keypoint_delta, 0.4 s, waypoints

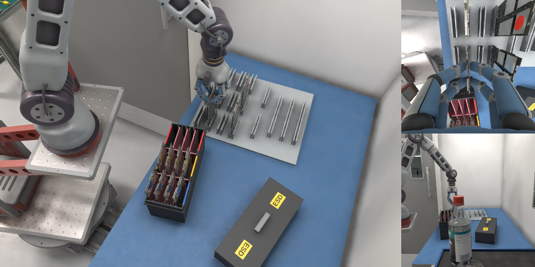R 33 755 633, 0 100 0, 93 0 -36, 2, tips 18 -9 147, 18 9 147, -18 9 147, -18 -9 147. Base. Camera 916, 0 84 54, 100 0 0

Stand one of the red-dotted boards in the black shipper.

R492432491505500501497500505t500512493i500481490m500481490r500520490 B499500500
